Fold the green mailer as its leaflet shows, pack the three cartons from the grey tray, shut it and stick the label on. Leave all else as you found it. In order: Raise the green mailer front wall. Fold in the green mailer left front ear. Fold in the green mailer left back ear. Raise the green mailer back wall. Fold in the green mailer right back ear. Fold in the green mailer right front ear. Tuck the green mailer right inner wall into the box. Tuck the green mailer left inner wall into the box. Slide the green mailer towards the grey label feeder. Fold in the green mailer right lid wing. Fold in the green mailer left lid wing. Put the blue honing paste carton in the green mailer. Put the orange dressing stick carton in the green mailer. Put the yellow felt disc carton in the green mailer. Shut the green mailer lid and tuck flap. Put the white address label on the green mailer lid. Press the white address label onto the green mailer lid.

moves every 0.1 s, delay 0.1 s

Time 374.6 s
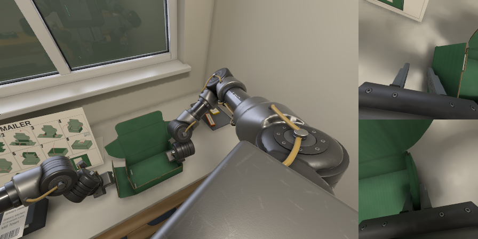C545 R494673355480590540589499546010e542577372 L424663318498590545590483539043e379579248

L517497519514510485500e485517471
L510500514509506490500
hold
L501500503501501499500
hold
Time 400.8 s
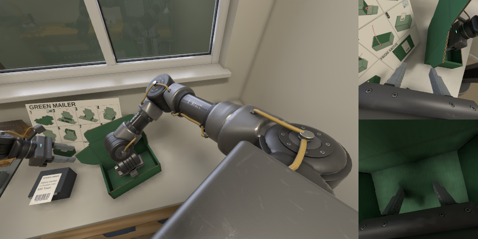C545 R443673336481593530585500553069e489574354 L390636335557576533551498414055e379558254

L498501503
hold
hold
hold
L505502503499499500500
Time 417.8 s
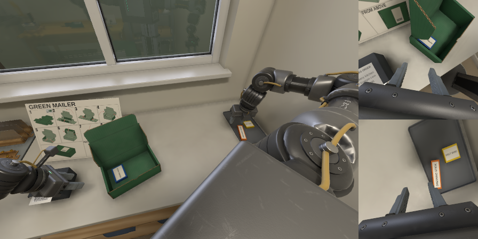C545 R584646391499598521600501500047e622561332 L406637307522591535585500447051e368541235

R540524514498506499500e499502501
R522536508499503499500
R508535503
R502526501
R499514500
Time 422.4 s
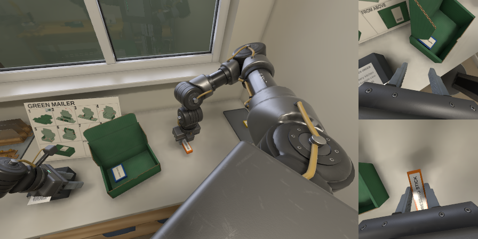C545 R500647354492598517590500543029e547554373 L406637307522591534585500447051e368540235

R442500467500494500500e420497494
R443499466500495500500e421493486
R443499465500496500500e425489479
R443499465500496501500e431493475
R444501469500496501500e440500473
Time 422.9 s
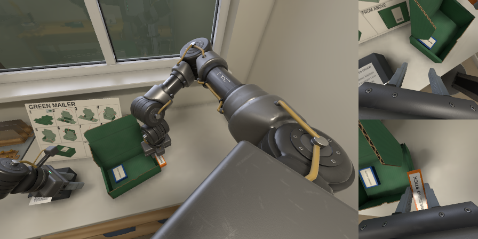C545 R470649337491598517586499551029e506552365 L406638307522591534585500447051e368541235

R445503484e456503477
R448507501499499500500e470506483
R463525508e482520488 Le500500500
R479541508e492537493
R493547505
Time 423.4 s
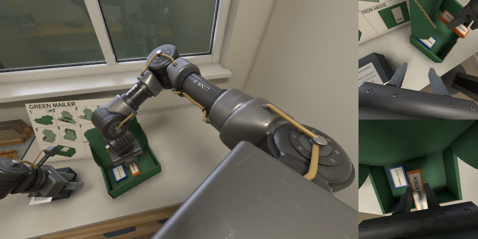C545 R445655333491598516585499553029e490559357 L406637307522591535585500447051e368540236

R499544503
R502533501
R502521500501500501507
R501510500
R501504501
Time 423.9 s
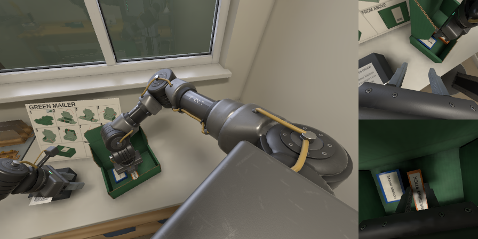C545 R444673334490598516585500553036e490571355 L406638307522591534585500447051e368541235

hold
hold
hold
hold
hold
R500486500
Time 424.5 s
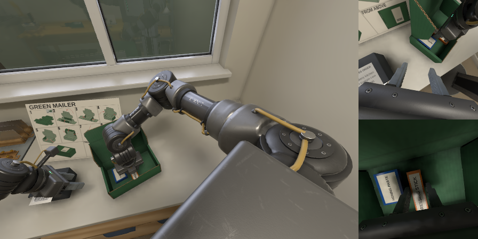C545 R444673334490598516585500553036e491571355 L406638307522591534585500447051e368541235

R500470500
R500456500
R504450500
R519456502e513464511
R536467507500502499500
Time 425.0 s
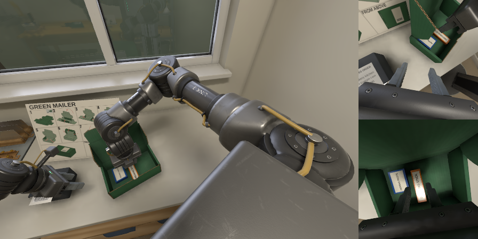C545 R447653334489598517585500553036e494557359 L407638307522591535585500447051e368541236

R551483518500506499500
R557494528499510500500
R559500534499512500500
R558501536500512500500
R558500535500513499500e563496515
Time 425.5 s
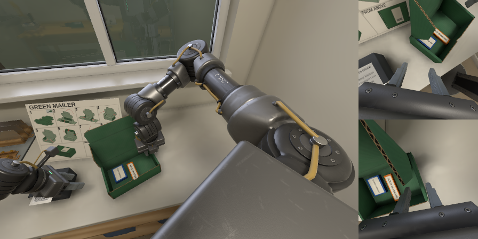C545 R475649348492598518592500539036e521553370 L406638307522591534585500447051e368541235

R559500534501515499503e562496511
R560499532502517499500e562498506
R560499531502520499507e559498502
R562499530502523498500
R563498529503525497504
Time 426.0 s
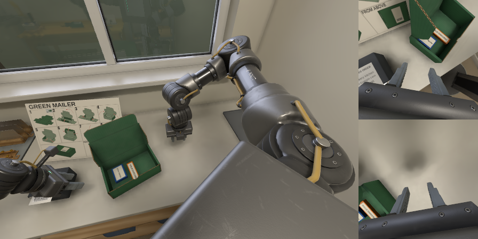C545 R506648365500598521600498507043e554551373 L406637307522591534585500447051e368540235

R563498528504525497500
R563498528504525498504
R563498527503526498500
R563498527503526497504e546500482
R562498527504525497500e541501482
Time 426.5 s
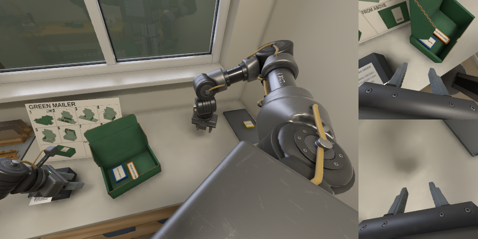C545 R539647379515596523592495461055e581552366 L406637307522591534585500447051e368540235

R563497527504525497504e540503480
R562498526504526498500e536505480
R563498527504526498504
R563498527504525497500
R563497527503525497504
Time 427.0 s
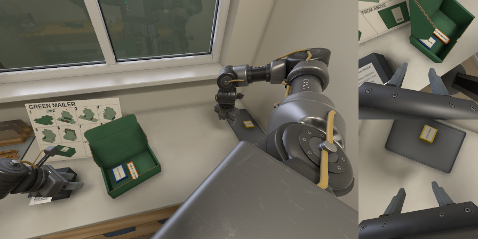C545 R572646393528594519565496424063e600554355 L406637307522591535585500447051e368540235

R562497526503525497500
R562498526504526497504
R560503526504525497500
R555509524504523498500
R539523518503516498500
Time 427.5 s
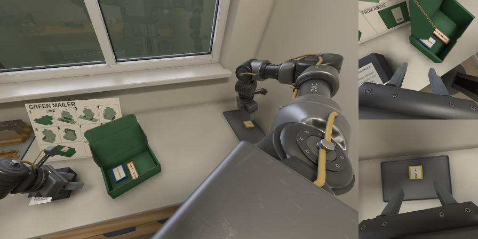C545 R604647405538592508524498403071e603556353 L406637307522591535585500447051e368540235

R521535511502508498500
R507536505501503499500
R500527502
R498514500
hold
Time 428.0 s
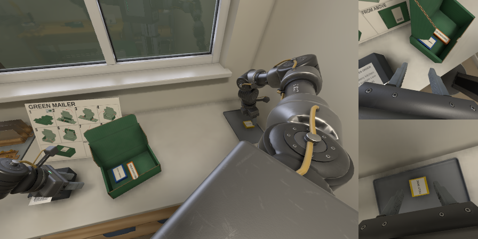C545 R610661408540591506516499401071e595560358 L406637307522591534585500447051e368540235

R499500500
hold
hold
R500512500500500500497
R500523501
R500525501
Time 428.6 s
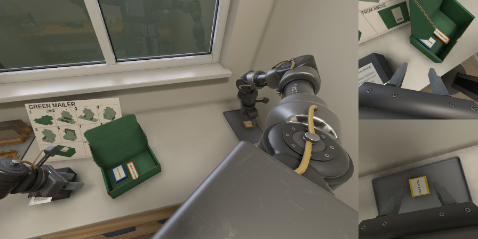C545 R610665408540591506517499401068e593562360 L406637307522591535585500447051e368540236

R499518501500500500497
R500510499
R500505499501500500497
hold
R500500500500500500497
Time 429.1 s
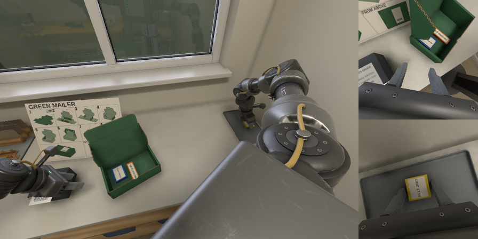C545 R610672408540591507516500401062e590565361 L406637307522591534585500447051e368540235

hold
R500500500500500500497
hold
R500500500500500500497
hold
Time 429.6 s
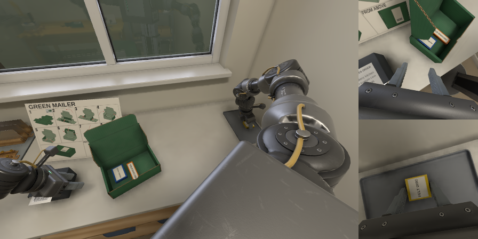C545 R610672408540591506516500401054e590565361 L406637307522591534585500447051e368540235

R499500500500500500497
hold
R500500500500500500497
hold
hold
hold
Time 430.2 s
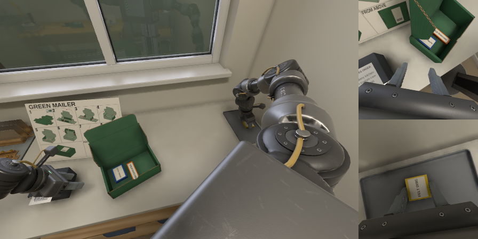C545 R610672408540591506517500401051e590565361 L406637307522591534585500447051e368540235

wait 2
R501486499
R501471499
R500456498
R495449497500498500500
R479455490500491500500
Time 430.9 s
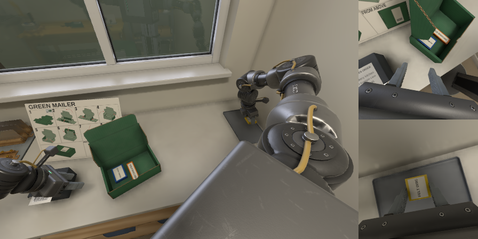C545 R609656408540591507517500402051e598558356 L406637307522591534585500447051e368540235

R461467483500483500500
R447482477500477499500
R439493474500475499500
R436500472499474500500
R436501472499473500500
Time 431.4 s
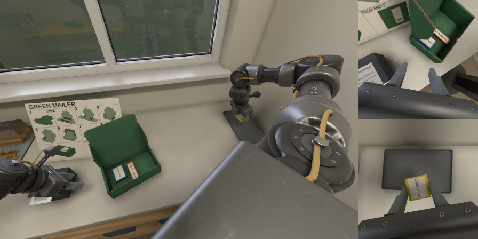C545 R583647397535591522553500415051e603556353 L406637307522591534585500447051e368540235

R437501472499473500500
R436501471499474501500
R435501470499474501500
R435501471499474500500e456496526
R436501471500474500500e446490528
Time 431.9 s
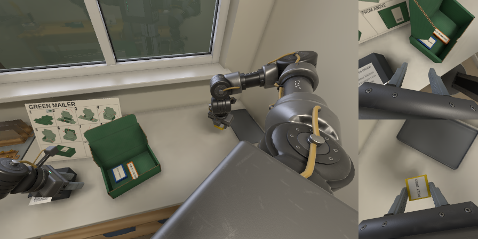C545 R550647382521591535586500449051e588556363 L406637307522591534585500447051e368540235

R434500471500473500500e437490526
R436501470499473500500e432489523
R436500470499474500500e427489517
R436500470500474500500e426495511
R436500469499474501500e428493505
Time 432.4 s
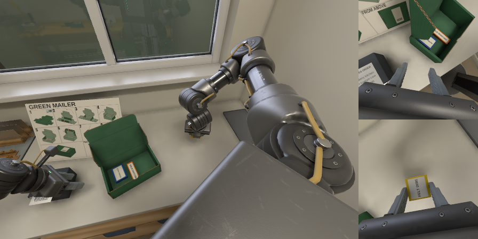C545 R513649365501591541600500500051e552553373 L406639307522591534585500447051e368541236

R436501468499474501500e427493499
R438500469500476500500
R438499467500479500500
R439500465500482500500
R440500464500484500500
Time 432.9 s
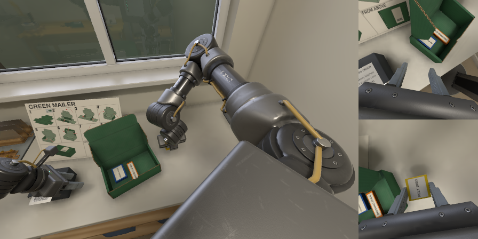C545 R483647350486591538594499535051e515550369 L406637307522591534585500447051e368540235

R441500466499485501500
R443501477499487501500
R449506491500489500500
R466524503500494500500
R483541509
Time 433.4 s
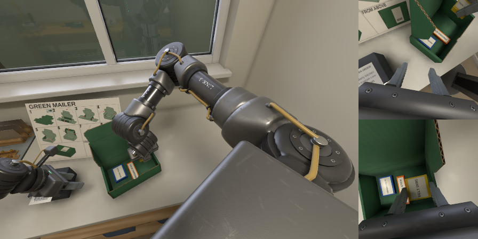C545 R457651341479591534584499554051e498555362 L406637307522591535585500447051e368540236

R496548508
R501546505500500501500
R502534502
R502521501500500501506
R501510501
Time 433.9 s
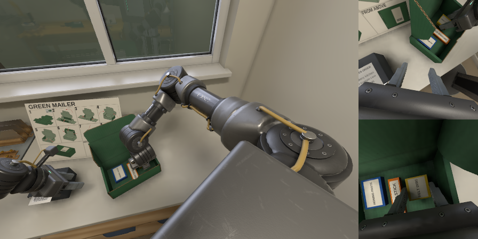C545 R455671343478591534584500554051e500571361 L406637307522591534585500447051e368540235

hold
hold
hold
hold
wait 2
R501487499e496487500 L504495504497493497497
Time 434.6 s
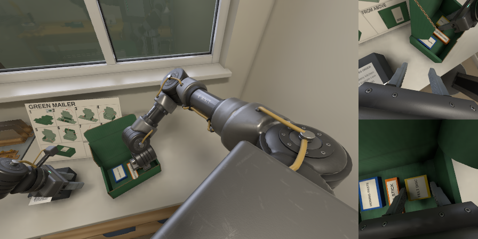C545 R455672343478591534584500554057e501572361 L406637307522591534585500447051e368540235

R501472498 L507489509493487494500
R502459498 L510484513491482491500
R505452498499500500500 L512482515490480490496
R515454501494499501500 L512482516490479490500
R526460504487497502500 L512482516489478490500
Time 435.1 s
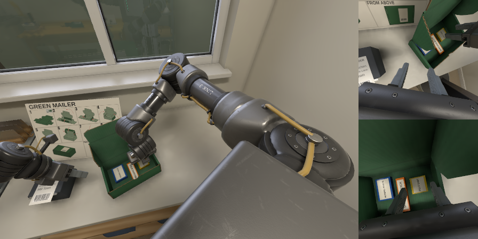C545 R458652343477592531584503555057e504557365 L412630313526592528595480478046e373538242

R538470509482493503500 L513482516489478490500
R542476512481489505497 L514481517489479490497
R537482514489478505500 L513481516490479490500
R528486515498468505500e575497502 L512482515490479490500
R519490515506463504500 L510482515490479489500
